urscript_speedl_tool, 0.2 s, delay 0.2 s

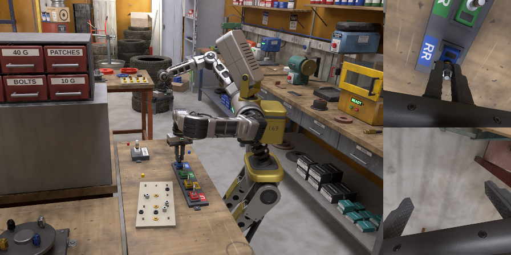R -147 625 1860, 0 100 0, -76 0 -65, 110. L -31 697 1395, 0 100 1, -93 1 -38, 13. Base. Camera 757, 1 36 93, 100 -4 0

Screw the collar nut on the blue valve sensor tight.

speedl(in_tool([0.000, 0.000, 0.000, 0.00, 0.00, 0.00]), a=5) # right
rq_move(0) # right
speedl(in_tool([0.000, 0.000, 0.000, 0.00, 0.00, 0.00]), a=5) # left
rq_move(199) # left
set_base([0.000, 0.000, 0.00])
